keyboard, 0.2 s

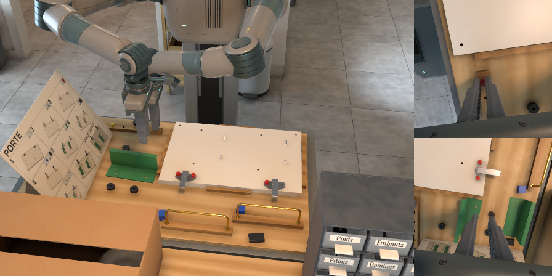R -191 924 1107, 0 100 0, -14 0 -99, 21. L -189 1088 1362, 1 100 1, -13 1 -99, 11. Base. Camera 1935, -1 65 76, 100 1 0

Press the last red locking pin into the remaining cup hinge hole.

L> d13 r16 s9 x11
